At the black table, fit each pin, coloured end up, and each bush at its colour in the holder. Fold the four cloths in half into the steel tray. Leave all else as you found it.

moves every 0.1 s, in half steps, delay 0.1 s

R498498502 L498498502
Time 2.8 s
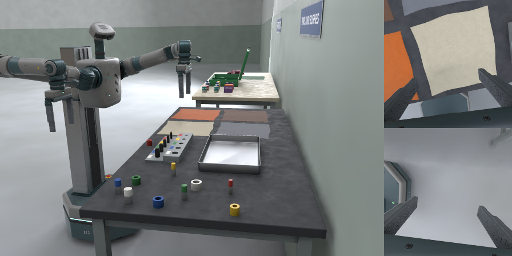C516 R353602623500600500474500403128e275535659 L490587727500600500475500403128e469531809

L498498504
hold
B500499500
L499498506
L497498506 B501498500
L497498508 B501498500
L499498510 B501497500
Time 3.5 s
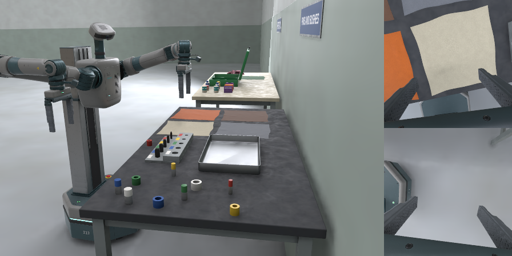C516 R352602622500600500474500403128e275535658 L489587727500600500475500403128e469531809

L497498510 B501497501
L497496510 B502497501
L497498512 B502496500
L497498514 B502496500
L495498515 B501496500
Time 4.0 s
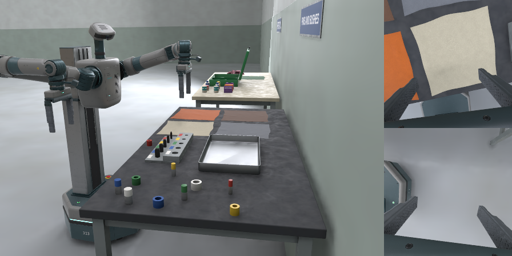C516 R353602620500600500475500403128e276535657 L490587727500600500475500403128e470531809

L495498515 B501495500
L496498517 B502494500
L498498516 B503494501
L498500516 B503494501
L498498520 B502494501
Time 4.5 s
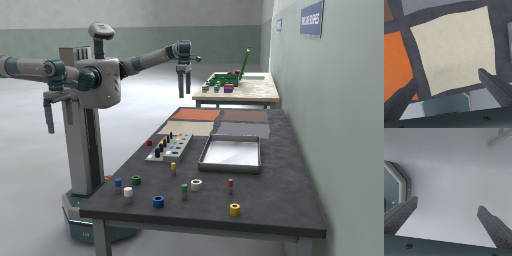C516 R354602617500600500475500403128e276535654 L490587726500600500475500403128e472530809

L494496521 B502493501
L494496523 B503493500
L494498523 B503493500
L496500522500502500500 B503492501
L494498525 B503491501
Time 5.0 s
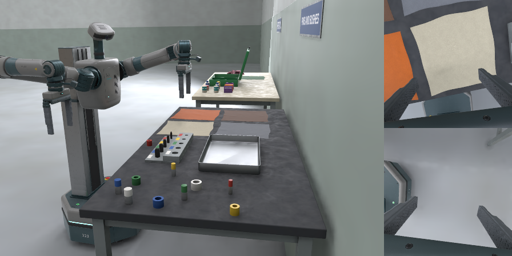C516 R354602613500600500475500403128e277535650 L490587727500600500475500403128e474530810

L494496525 B503491501
L494498525 B503491500
L495498529 B504491501
L495498529 B504491501
L497498530 B504490501
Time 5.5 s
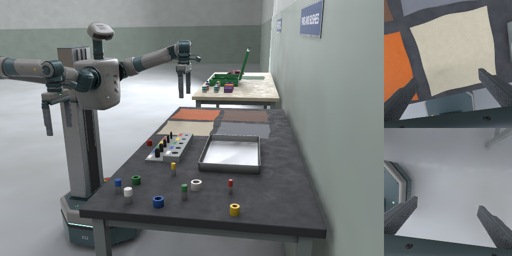C516 R355602608500600500475500403128e278535644 L490587727500600500474500403128e475530810

L495498531 B504489501
L493498529 B504489501
L493498531e504494526 B504489501
L493498533 B504489501
L493498535 B505489501
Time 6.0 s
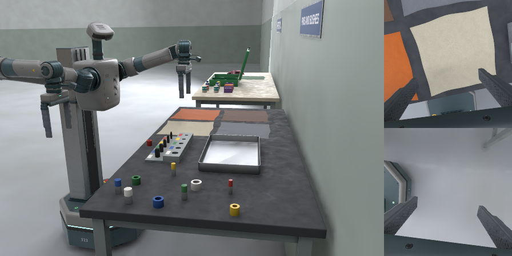C516 R357602602500600500476500403128e279535638 L490587726500600500475500403128e477530810

L493498535 B505488501
L493498535 B505488501
L493498535500502500500 B504487501
L493496535 B505487501
L493498537 B505487501
